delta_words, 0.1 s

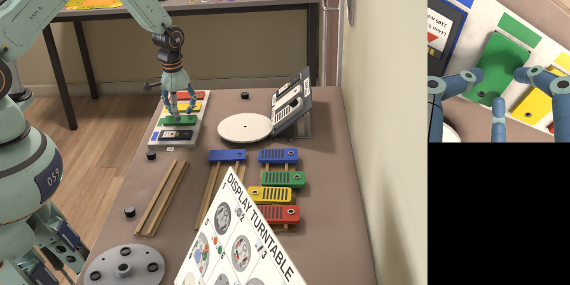R -182 759 1418, 0 100 -1, 12 0 99, 41, tips 0 -28 146, 25 15 146, -25 14 146. Base. Camera 803, -5 53 85, 100 10 0

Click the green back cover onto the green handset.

R right 1 down 1 near 1 tipaway 0 close 31t500508497i489494495m511494495
